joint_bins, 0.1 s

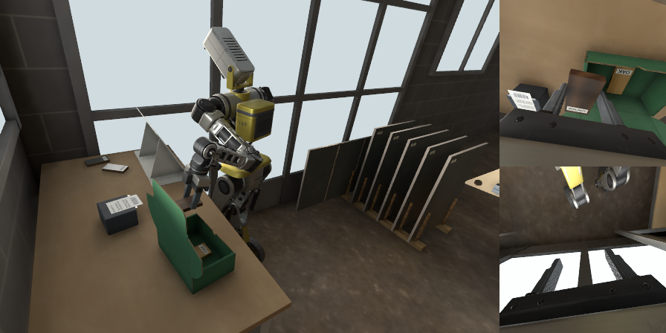R joints 52 54 -65 133 75 -100 85, 290 -182 89, -8 2 -100, 20 98 1, 79. L joints -59 -8 116 115 74 -106 -11, -185 499 153, 13 23 -97, -95 31 -5, 55. Torso joints 452. Base. Camera -804 997 736, 52 -70 -48, -77 -63 8

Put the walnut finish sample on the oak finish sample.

128 128 128 128 128 128 128 184 126 132 128 108 123 138 114 104 128 128 128 128
